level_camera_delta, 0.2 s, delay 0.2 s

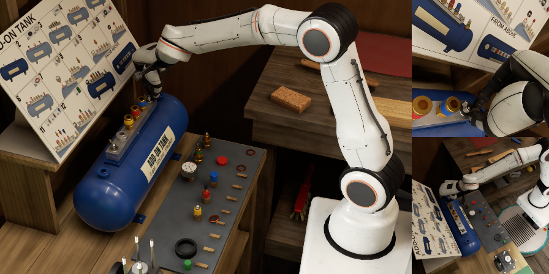R -146 1020 1476, 6 98 18, -59 -12 80, 0, tips 21 53 176, 23 78 177, 9 64 89, -14 60 79, -31 59 72. Base. Camera 1263, 0 63 78, 100 -1 0

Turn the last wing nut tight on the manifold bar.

R500500500500500500523t500479501i498522501m500499512r500496507l501496509 B500500500
